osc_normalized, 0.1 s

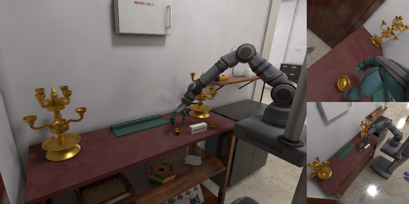R 421 344 81, 0 0 -100, 14 99 0, 52, tips 13 7 105, 20 71 106, 5 71 105. Base. Camera -303 977 523, 80 -51 -32, -53 -85 1

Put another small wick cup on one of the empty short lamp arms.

[-0.004, 0.002, -0.029, 0.000, 0.000, 0.000, -0.28, 0.000, 0.000, 0.000, 0.000, 0.000, 0.000, 0.000, 0.000, 0.000, 0.000, 0.000, 0.000]
